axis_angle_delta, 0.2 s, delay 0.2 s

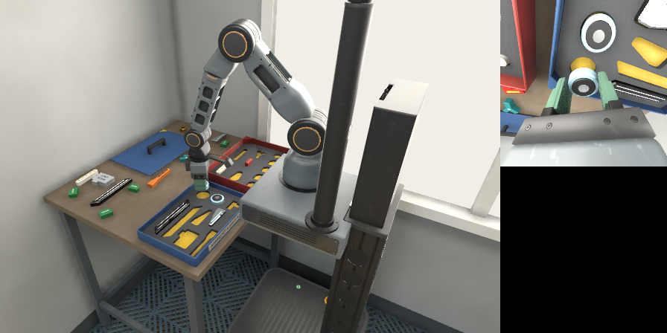R 403 83 891, 0 0 -100, -50 86 0, 46. Base. Camera -226 857 1606, 41 -73 -55, -87 -50 1

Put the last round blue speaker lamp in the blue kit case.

position: 0.0 0.0 -0.2; rotation: -0.34 0.22 -0.91 0.2; gripper: 3.6
base: 0.0 0.0 0.0
